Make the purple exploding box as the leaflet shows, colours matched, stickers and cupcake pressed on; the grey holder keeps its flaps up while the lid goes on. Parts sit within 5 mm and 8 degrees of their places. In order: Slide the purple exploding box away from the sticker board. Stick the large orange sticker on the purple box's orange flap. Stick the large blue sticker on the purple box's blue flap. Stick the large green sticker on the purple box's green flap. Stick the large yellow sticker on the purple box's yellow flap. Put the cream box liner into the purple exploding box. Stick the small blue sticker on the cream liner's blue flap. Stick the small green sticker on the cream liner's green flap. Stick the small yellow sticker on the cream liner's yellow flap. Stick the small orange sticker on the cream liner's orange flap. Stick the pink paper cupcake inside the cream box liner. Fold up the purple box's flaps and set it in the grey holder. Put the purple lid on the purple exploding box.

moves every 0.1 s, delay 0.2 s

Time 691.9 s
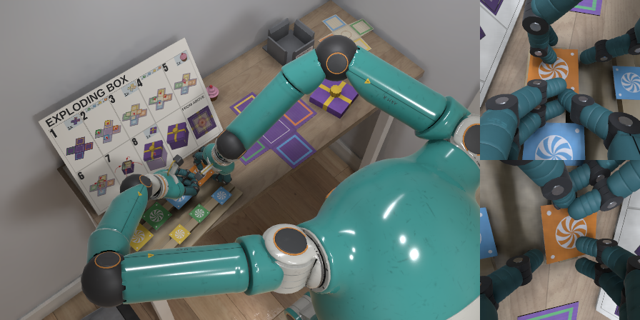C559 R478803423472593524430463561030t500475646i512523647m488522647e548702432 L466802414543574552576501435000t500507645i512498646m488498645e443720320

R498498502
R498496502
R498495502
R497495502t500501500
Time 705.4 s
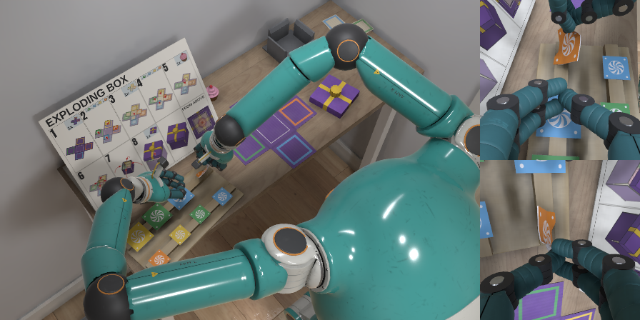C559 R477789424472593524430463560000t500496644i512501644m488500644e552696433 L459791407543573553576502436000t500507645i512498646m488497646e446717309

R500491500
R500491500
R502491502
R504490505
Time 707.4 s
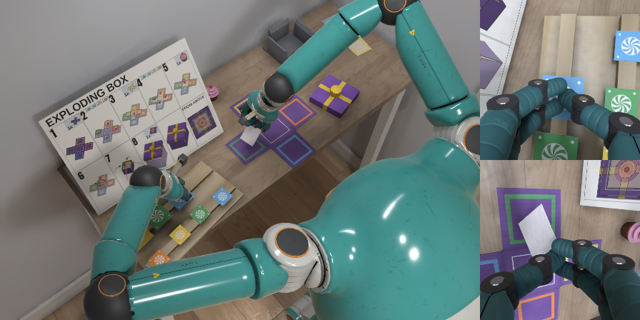C559 R507785453473593527435462566000t500496644i512501644m488500644e580688459 L460793405515589543577516439000t500507645i512498646m488497646e447715310

R525503523500502500500e529509518 L502501499497499508500
R525503524500502500500e528505513 L502501499497499508500e498496509
R525502524500502500500 L501500499496498507500
R525502523500502499500 L501500499496498507500
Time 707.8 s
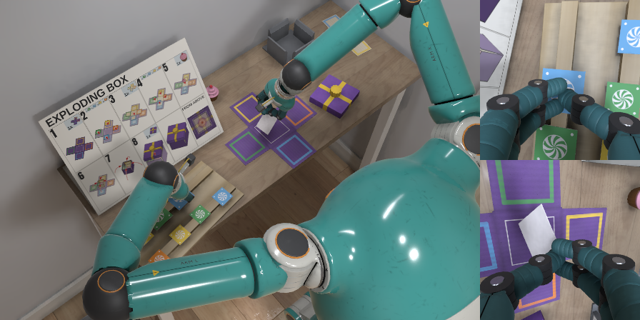C559 R518786464474593527437463568000t500496644i512501644m488500644e592690466 L460793404504592539576523439000t500507645i512498646m488497646e446715312

R524503523500502499500 L502502498497498508500
R523502522500502500500e530511511 L501501499497499508500
R520502518500502500500e525511509 L501501499497499507500
R515502515 L502500499497498507500
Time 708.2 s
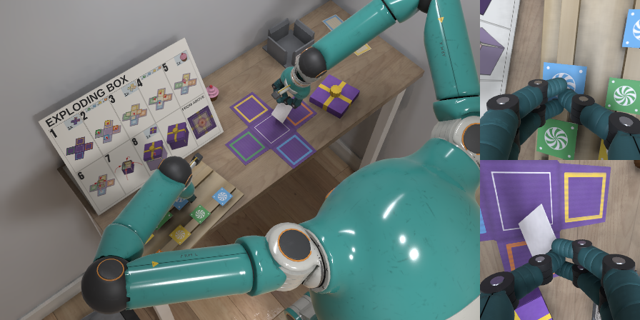C559 R529787474475593528439463570000t500496644i512501644m488500644e604692471 L461793403492594534575528440000t500507645i512498646m488497646e445714316

R512501512 L501500499497498508500
R511500511500501500500 L501501499497499508500
R511500510 L502501499496499508500
R510501509500501500500 L502501499497498507500
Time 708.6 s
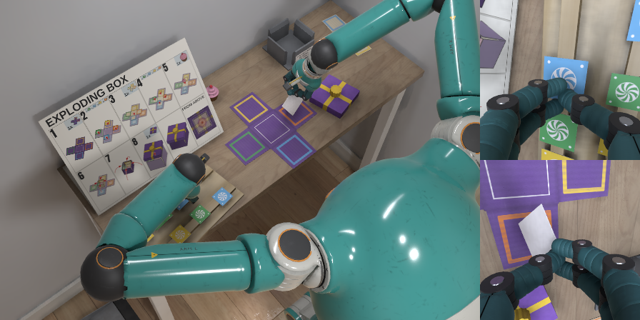C559 R536788482476593528440463571000t500496644i512501644m488500644e614695474 L461794403481594529573533440000t500507645i512498646m488497646e444713321

R506501506 L501500500498499504500
hold
R500500500
hold
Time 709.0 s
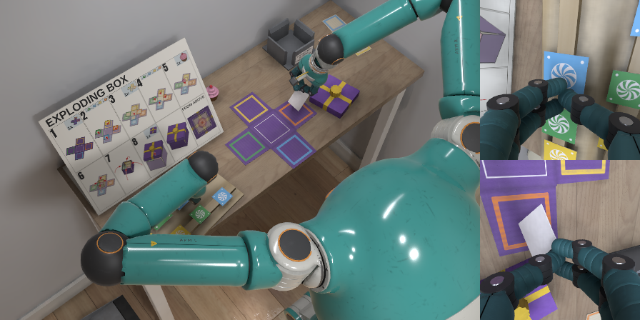C559 R540788485476593528441463571000t500496644i512501644m488500644e619696474 L462794402472593524570537440000t500507645i512498646m488497646e443713327

R500500500501500501500 L502500502501501500500
R501501500502500504500 L511498512502505498500
R502502499502500508500 L522495523502510496500
R503503499503500510500 L528496530503511496500
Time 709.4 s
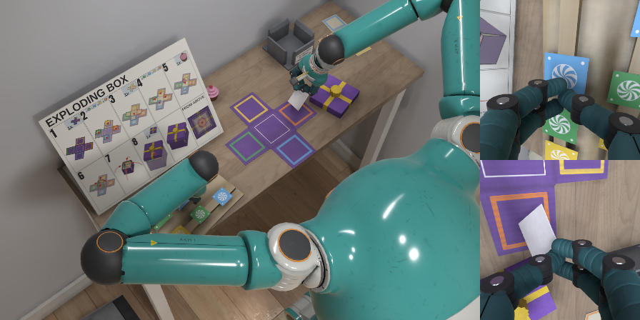C559 R540788485475592530441461571000t500496644i512501644m488500644e619696474 L463794403472593526570538439000t500507645i512498646m488497646e443713328

R503503499503500511500 L529499532503511496500
R502502499503500511500 L529500532502510496500e502499535
R502502499503500510500 L529500532502509496500e504499536
R502502499503500510500 L529500532502509496500e505500534
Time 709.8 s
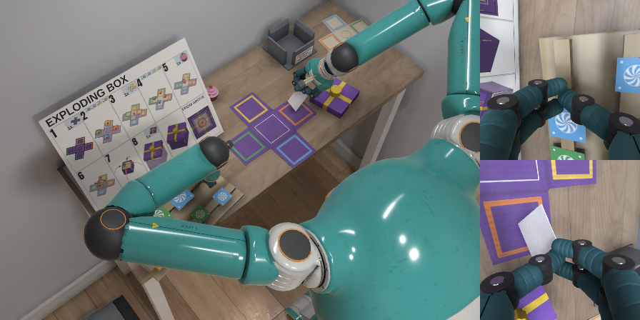C559 R541789485461586533448450569000t500496644i512501644m488500644e626699475 L475793417483593533561536429000t500507645i512498646m488497646e443714339

R502503499503500511500 L529500532502509496500
R502503499503500511500 L529499532502510497500
R502502499503501510500 L529500532502510496500
R502502499503501510500 L529500532502509496500
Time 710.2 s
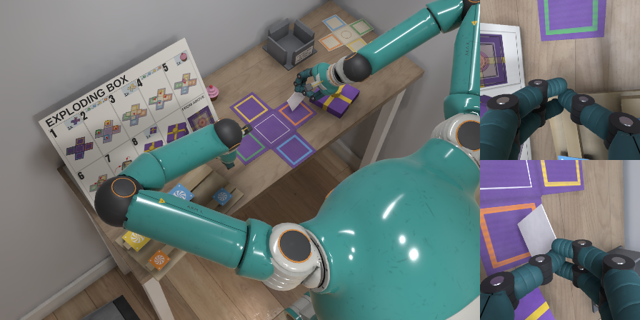C559 R542790485448577537457439567000t500496644i512501644m488500644e634705476 L488793431493593537553535423000t500507645i512498646m488497646e445714355

R502502500504500511500 L528500532502509496500e511502530
R502502499504500511500 L529500532502509496500
R502503499503500510500 L529500532502510496500
R502503499503500510500 L529500531501510496500
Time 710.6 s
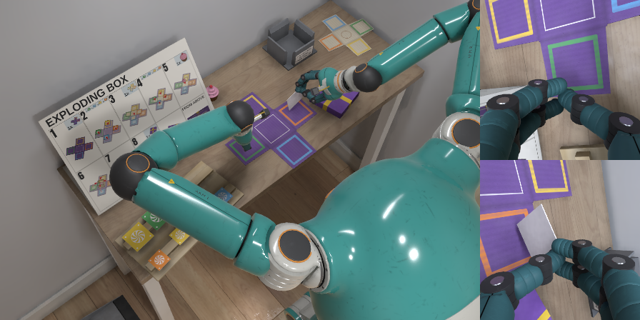C559 R542791485437566541468430564000t500496644i512501644m488500644e640713477 L501793446504592540543534417000t500507645i512498646m488497646e449716369

R502502499503500511500 L529500531501509496500
R502503499503500511500 L529500532501509495500
R502503500504500510500 L528501531501509495500e519508526
R502502500504500510500 L525503528502508496500
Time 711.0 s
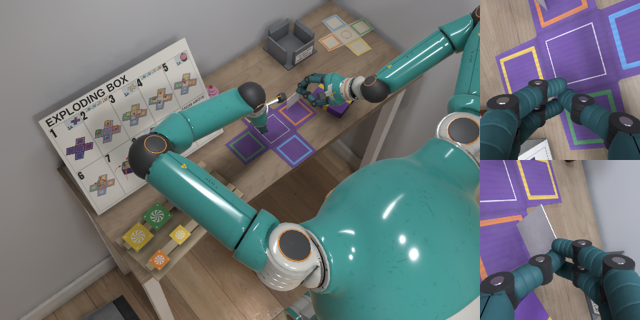C559 R543791484428554544480423561000t500496644i512501644m488500644e646720477 L514793460515590540533533412000t500507645i512498646m488497646e456719382

R502502499503500510500 L521507523502507497500
R501503499503500511500 L517510518501505498500
R501503499503500510500e502512501 L513510515500504498500
R501502500502500506500 L507506509
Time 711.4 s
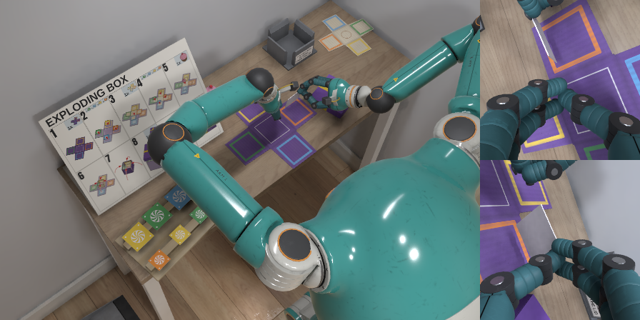C559 R544792484421540546492418557000t500496644i512501644m488500644e649727477 L524795472525589539524533409000t500507645i512498646m488497646e463724392

R500500500 L502502502
hold
hold
R499504501501500501500
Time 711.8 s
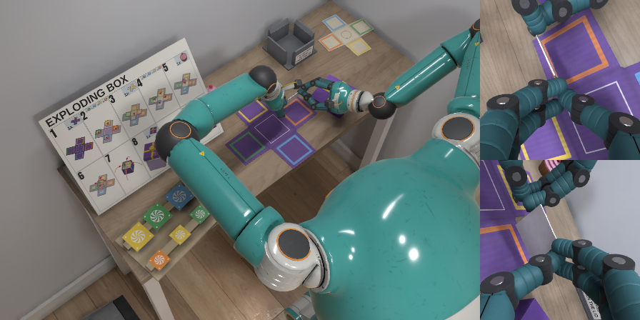C559 R544793484418533547498417555000t500496644i512501644m488500644e649731477 L527797475527588538522533408000t500507645i512498646m488497646e466727396

R498508503503500502500
R498509502504500503500
R500508499504500503500
R502507497
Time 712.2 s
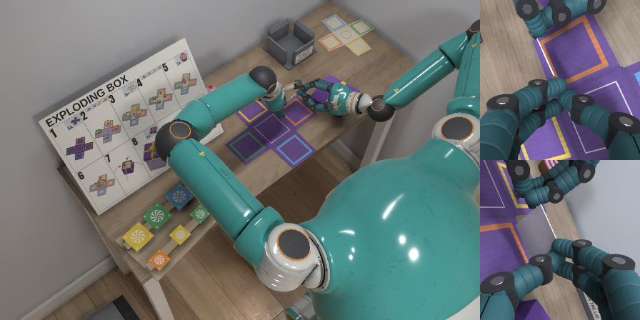C559 R543795485418530548500415553000t500496644i512501644m488500644e649733477 L527797475527588538522533408000t500507645i512498646m488497646e466727396

R503506496
R504505496498500498500
R504504496495500496500
R503503496494500495500
